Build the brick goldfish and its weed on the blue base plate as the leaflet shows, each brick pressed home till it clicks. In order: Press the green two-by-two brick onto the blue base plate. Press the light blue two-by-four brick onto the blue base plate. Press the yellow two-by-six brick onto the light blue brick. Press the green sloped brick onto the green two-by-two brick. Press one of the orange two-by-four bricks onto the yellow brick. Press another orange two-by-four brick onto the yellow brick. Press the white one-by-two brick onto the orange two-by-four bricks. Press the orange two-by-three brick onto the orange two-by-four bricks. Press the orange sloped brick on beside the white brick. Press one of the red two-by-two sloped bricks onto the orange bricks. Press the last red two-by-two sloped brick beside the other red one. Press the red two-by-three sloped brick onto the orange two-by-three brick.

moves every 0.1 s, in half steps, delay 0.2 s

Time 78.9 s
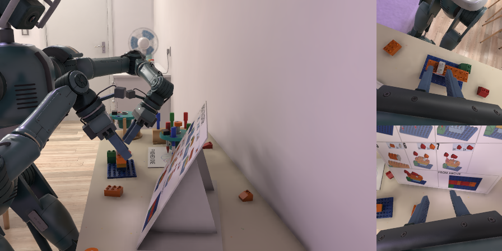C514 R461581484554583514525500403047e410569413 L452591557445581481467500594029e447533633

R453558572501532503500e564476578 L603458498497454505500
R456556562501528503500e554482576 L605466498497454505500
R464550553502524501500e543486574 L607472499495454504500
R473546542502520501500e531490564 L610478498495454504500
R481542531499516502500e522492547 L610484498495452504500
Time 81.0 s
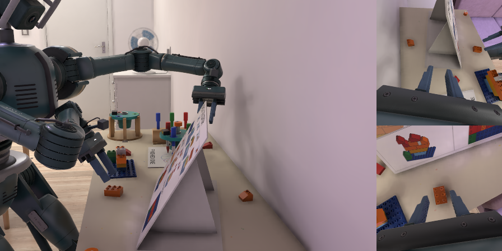C514 R446608511554584491485499401047e433562442 L516574556485572432402500521029e455530624

R510542499e502494504
R508530498e499504502
hold
R501504498
hold
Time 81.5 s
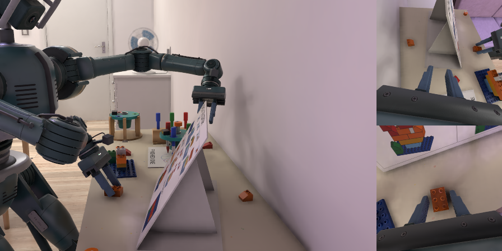C514 R449618510554584491485499401047e434559443 L516574556485572432402500521029e455530624

R500500500500500500460
R500500500500500500460
R500500500500500500460
R500500500500500500461
hold
hold
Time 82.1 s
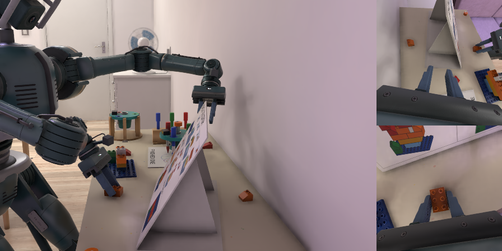C514 R449618510554584491485500401031e434559443 L516574556485572432402500521029e455530624

hold
hold
R499480502500496500500
R500460507500490500500
R503450518500476500500
R503448530500462500500
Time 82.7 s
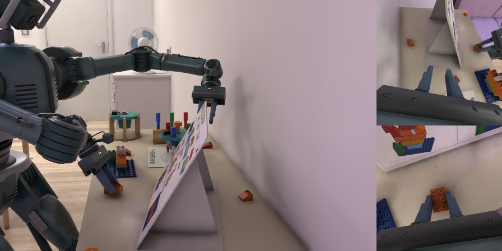C514 R449614511554584493488500401030e434557442 L516574556485572432402500521029e455530624

R502448542500450500500
R502450549500446500500
R501450555500442500500e504452493
R498454556500444500500e504454493
R497456557500444500500e503460502
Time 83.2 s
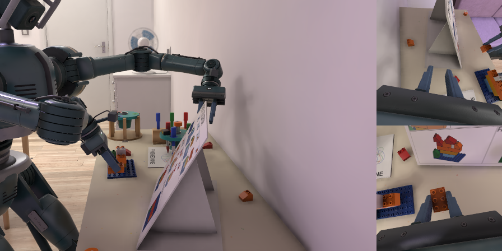C514 R450602521552584514527499404030e436548440 L516574556485572432402500521029e455530624

R497460562502444501500e503466502
R496464563502444501500
R495466565500444500500
R492474566501444498500
R492480566501444498500
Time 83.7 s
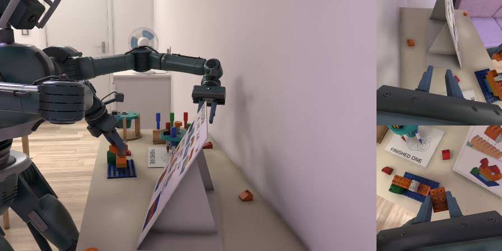C514 R449591537538584538571500430030e437538441 L516574556485572432402500521029e455529624

R490488565500446500500
R488494564500446500500
R489502559500446500500
R489510555501448498500
R491516549501452498500
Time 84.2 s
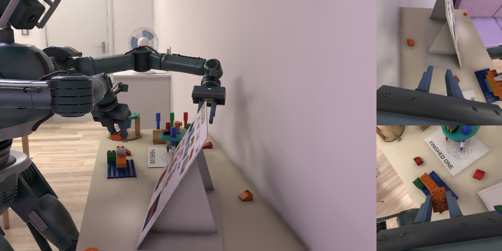C514 R446587556512584552597500478030e440536452 L516574556485572432402500521029e455529624

R491520541500456500500
R494522532500462500500
R495522523500470500500
R497520512500482500500
R498518503501492498500
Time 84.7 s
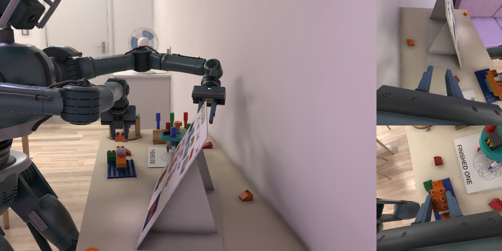C514 R444592565493584554599500513030e440542461 L516574556485572432402500521029e455529624

hold
R500504500
hold
hold
R502512501500500493500
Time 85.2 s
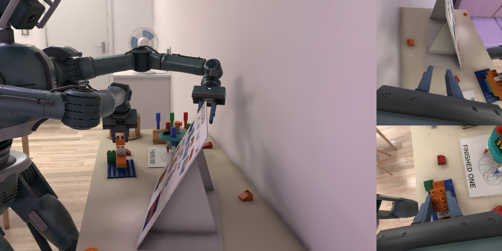C514 R444595566490584553598500518030e440545463 L516574556485572432402500521029e455529624

R502522501501498487500
R501524498502498485500
R500520496503500488500
R500516496
R500514496
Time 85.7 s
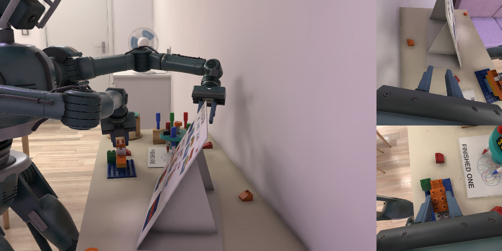C514 R444599566497584554598491519030e440546463 L516574556485572432402500521029e455529624

R498508496
R496506495499500502500
R498510496496500507500
R501510498496500514500
R501518498495500516500
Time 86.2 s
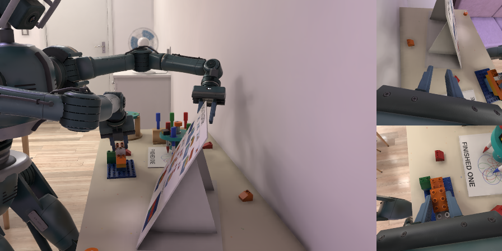C514 R444601565497584554598491519030e440547461 L516574556485572432402500521029e455529624

R500528496494500513500
R500526496493500507500
R500524496
hold
hold
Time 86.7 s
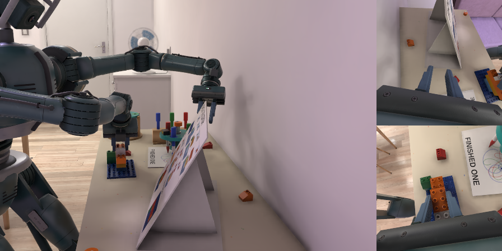C514 R444602566489584553598500519030e440549463 L515574556485572432402500521029e455529624

R499514497 L510508488497494501500
R499504497494500501514 L521518471494490501500
R498502499 L529528454494486501500
R500498500 L534536441493482500526
R501482498 L539542430493478500500
R504466490500504500500 L544548426493476500500
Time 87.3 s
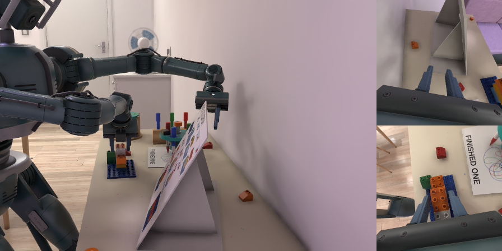C514 R444603565489585552598501519044e440549463 L520579549490570429401500514030e458531622

R505458473501514498500 L545552424494476501500e530534455
R507458455503524499500e498462447 L545554424496476500500e531544451
R510458435504532500500 L547556425497476498500e522546450
R513458419504538500500 L544556431496476500500
R514462410503542499500 L538554439496478500500
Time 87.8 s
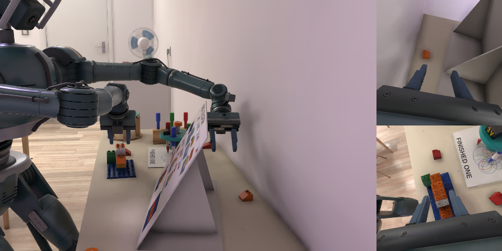C514 R446592556498584554600500503044e439541452 L533593527507565425400500490055e466542607

R515466405503542499500 L534550446497480498500
R514470402503542499500 L527544458497486498500
R515472401502542501500 L520536468498490499500
R516474399502542501500 L513526480
R515478396500542500500 L506516487
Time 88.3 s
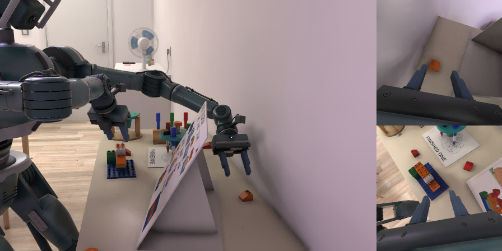C514 R449584533518582554595500468044e433534432 L540605514518563425403500476055e470549596

R515482396500542500500 L501508494
R516484395500544500500e434484428
R514486395500544500500
R514490395500544500500
R515494394498544499500
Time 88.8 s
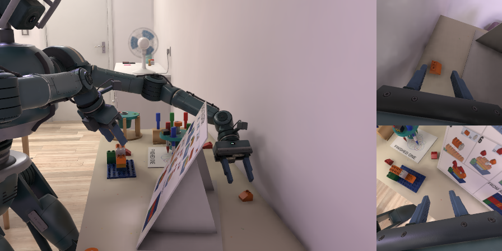C514 R453578505538582543575500434044e417531410 L542608512519563425403500475055e470552592

R515496394498546499500
R511496403499544502500e436494462
R509498414499540502500
R507500429499534502500
R506502445498528499500
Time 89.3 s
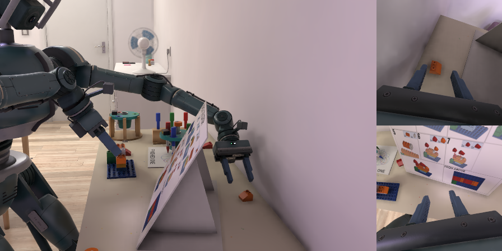C514 R456576478552582525543501409044e398530396 L542608512519563425403500475055e470552592

R503500464498520499500
R503500480500512500500
R503500492500506500500
hold
hold
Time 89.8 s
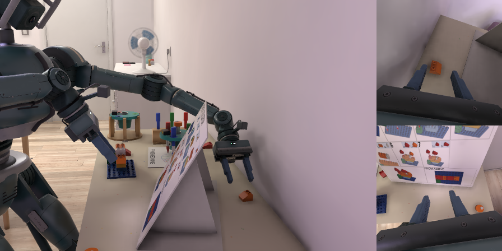C514 R457576467556582514524500403044e391531393 L542608512519563425403500475055e470552592

hold
hold
L502514489
L507528478
L507538469
L509538470
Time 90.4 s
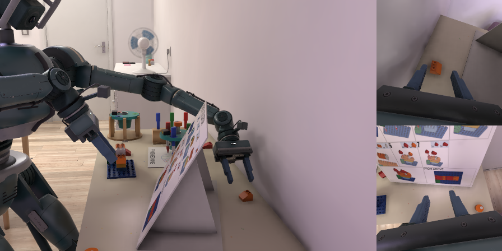C514 R457577467556582513524500403044e391531393 L542609511520563425403500475055e470553591

L506530475
L505520484
L501510494
hold
L500500500
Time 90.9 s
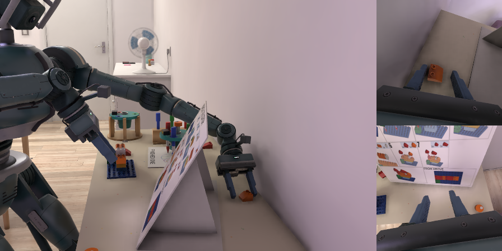C514 R457577467556582513524500403044e391531393 L544617505519563425403500475055e470559580

L500500500500500500472
hold
hold
hold
hold
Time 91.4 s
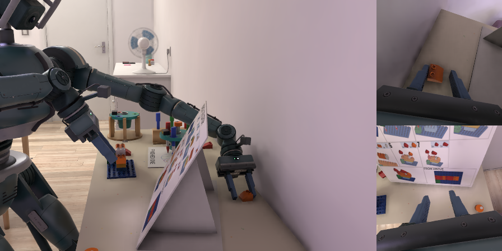C514 R457577467556582514524500403044e391531393 L544618504519563425403500475043e470559580

hold
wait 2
L499484509
L493466522
L484444540500502500500
L476434553500506500500
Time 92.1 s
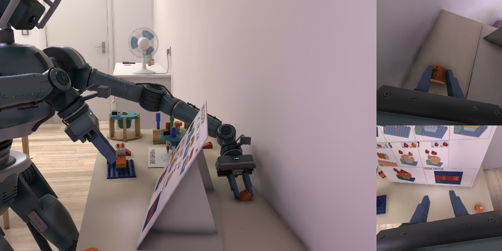C514 R457577467556582514524500403044e391531393 L543616506519563425403500475031e471557584

L465432568500510500500
L452438576500512500500
L442448582500514500500
L434458583502516501500
L429468583502518501500
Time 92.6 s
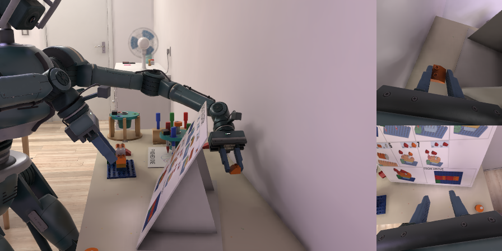C514 R457577467556582514524500403044e391531393 L536601520516563424402501480031e467548604

L423474582502520501500
L419474577503520502500
L413472571506520501500
L413470556509520501500
L416470540509520501500
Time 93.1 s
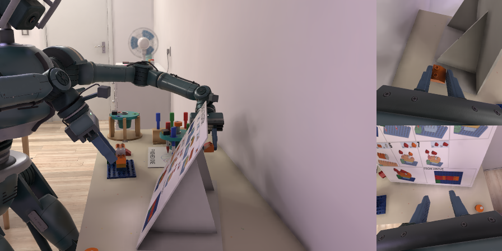C514 R457577467556582514524500403044e391531393 L517592542504565424400501495031e454543626

L422474519509518501500
L426480501507516500500
L425486481504516500500
L421496465502516501500
L418510446497518501500e503496499
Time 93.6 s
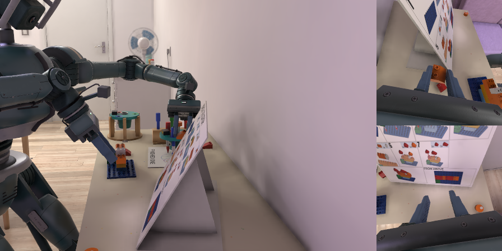C514 R457577467556582514524500403044e391531393 L493584550491571430401501513031e441539638

L418520435494518501500
L421532427492518502500
L426544426491516504500
L435556426491514504500
L443566429493510503500
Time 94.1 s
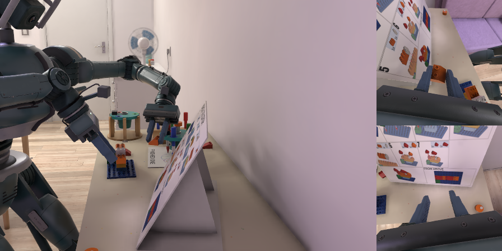C514 R457577467556582514524500403044e391531393 L473588536481569430404501527031e443540637

L455570436494508501500
L463570446494506501500e537530457
L476564459
L485554472
L492538483500500500500
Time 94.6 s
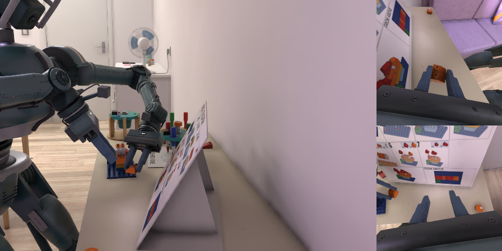C514 R457577467556582513524500403044e391531393 L459606518472563428407500536031e453548626

L496524491
L499510494
hold
L500500500
hold
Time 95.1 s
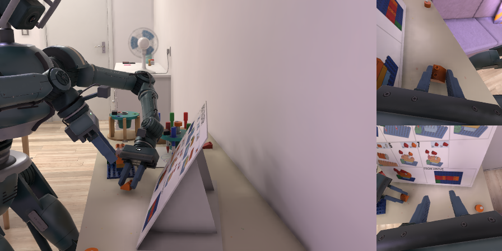C514 R457577467556582514524500403044e391531393 L457615513472563428407500536031e456552621

hold
L499508497
L499514497
L499514497
L499510497
L498508499
L500506500
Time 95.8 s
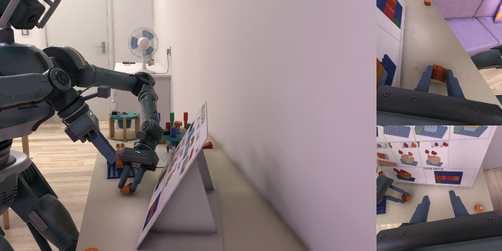C514 R457577467556582514524500403044e391531393 L457617513472563428407500536031e457554620

hold
L500500500500500500517
hold
hold
hold
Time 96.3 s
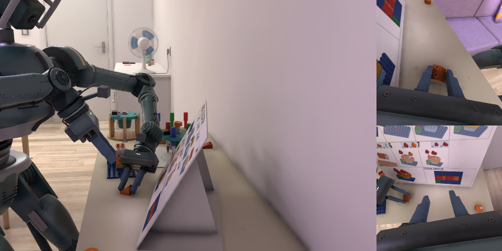C514 R457577467556582514524500403044e391531393 L457618513472563428407500536033e457554620

L500498500
L504482509500502500500
L508466521503506499500
L515450536507518497500
L521442546511528493500
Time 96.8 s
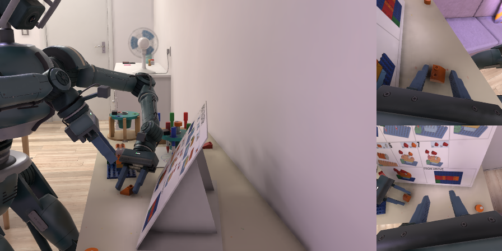C514 R457577467556582514524500403044e391531393 L457616514471563428407500537048e456552622

L526438556515536491500
L529436563515542491500
L534436566516544489500e508460495
L537438568516546486500e511460490
L539440569514546485500e510464492
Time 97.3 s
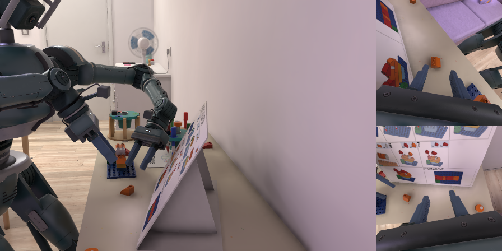C514 R457577467556582513524500403044e391530393 L463600528457573447422500563048e456543624

L541446573514546485500e507470493
L545448575513546482500e503466495
L547450576513546480500e503470495
L548456575512546477500e502478497
R500498500 L546460569509546475500e496474502
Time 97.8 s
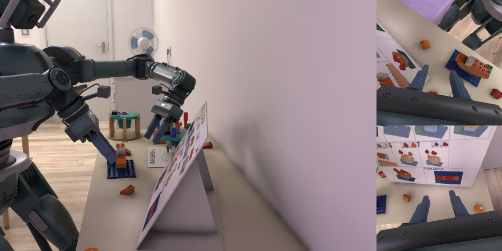C514 R457577467556582514524500403044e391531393 L474585547453585475454501589048e457534623

L543466563506544475500
L539470555505540477500
L532476543503534480500
L524484534502528485500
L515490521502518489500
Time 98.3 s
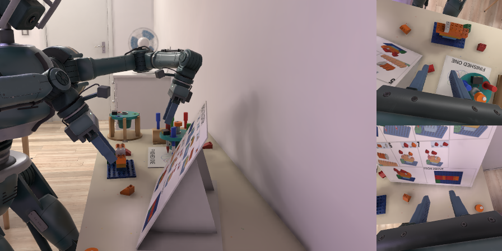C514 R457577467556582514524500403044e391531393 L485575564468595496492501600048e455529624

L510494511501510494500
L504498505500506496500
L502500501
hold
hold
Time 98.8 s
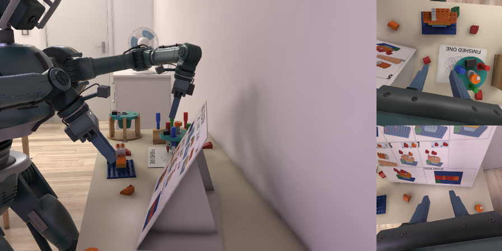C514 R457577467556582514524500403044e391531393 L488573568474597501504500600048e455529625

B498502505
B493505517
B487510535
B481515551
B476518561
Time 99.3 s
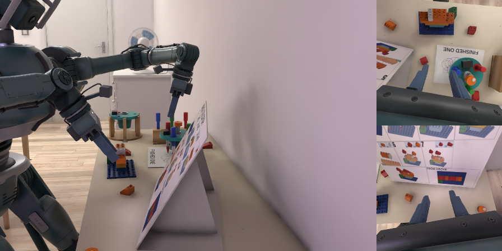C514 R457577471555582515527500404044e393531395 L486573574474597500501500600048e452529628

B474518565
B476516561
B481514551
B487510535
B494505517
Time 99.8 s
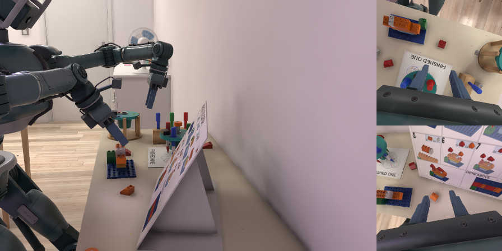C514 R456576507550582528549500413044e413531418 L460573613475597494478500597048e412529658

hold
hold
hold
hold
R501508503500508500500
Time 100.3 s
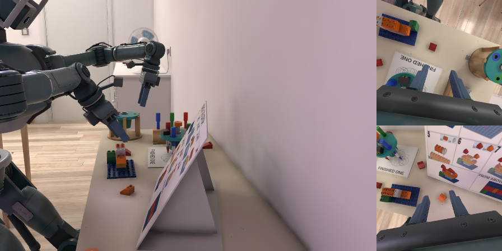C514 R456577511549582529551500414044e415531421 L456573617475597493475500597048e407529661

R501518503500518500500
R501530506500530500500
R501540510500538500500
R500548512499546502500
R501550510499550502503
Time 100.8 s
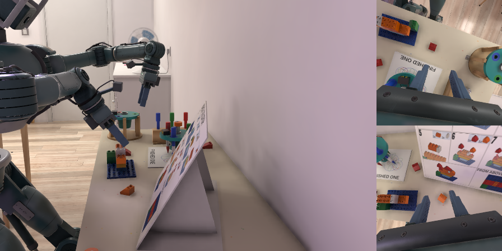C514 R456582512554582519533500406044e422533427 L456573617475597494475500597048e407529661

R499552509500554504500e556524573
R496552507500554504500
R494552506501550503500
R495552504501546503500
R496546502502538501500
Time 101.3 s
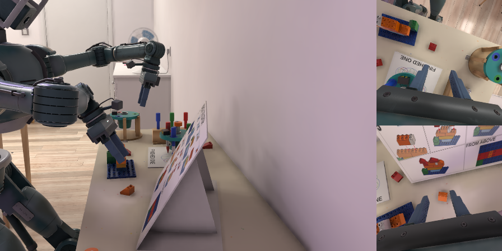C514 R455595514555583495491499400047e433539442 L456573617475597494475500597048e407529661

R497538501500530500500
R498526499500518500500
R500518500500510500500
R502510501500504500500
hold
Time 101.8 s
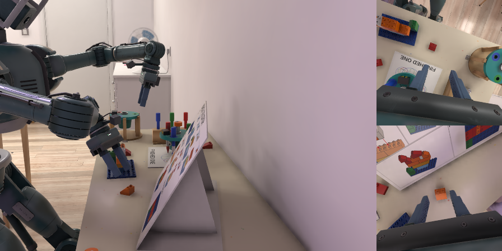C514 R455605515551584480463500407047e438549452 L456573617475597493475500597048e407529661

hold
hold
R505514496
R509532494500502500500
R510546492
R512548496
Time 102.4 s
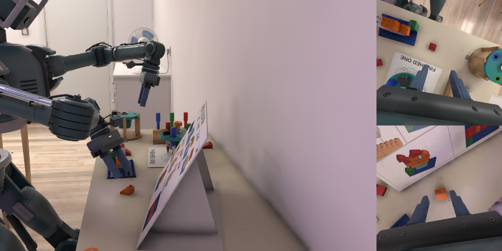C514 R455607514551584480463500407047e438550452 L456573617475597493475500597048e407529661

R509542496
R507528497e498506499
R504516498
hold
hold
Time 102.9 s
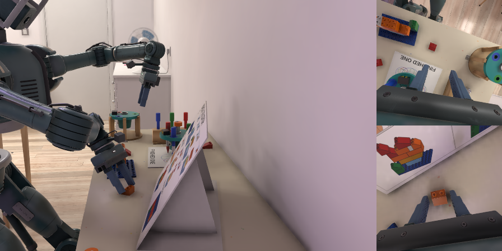C514 R458618513551584479462499407047e436555452 L456573617475597493475500597048e407529661

R500498500500500500460
R500498500500500500460
R500500500500500500460
R500500500500500500465
hold
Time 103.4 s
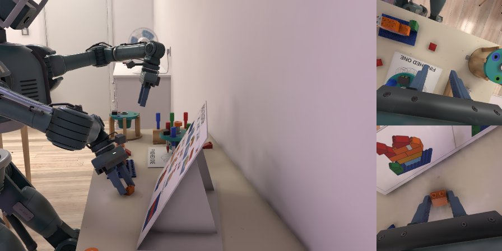C514 R458618513551584479462500407035e436554452 L456573617475597493475500597048e407529661

hold
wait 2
R499480502500496500500
R500460504500488500500
R500448512502474501500
R499448521501458503500
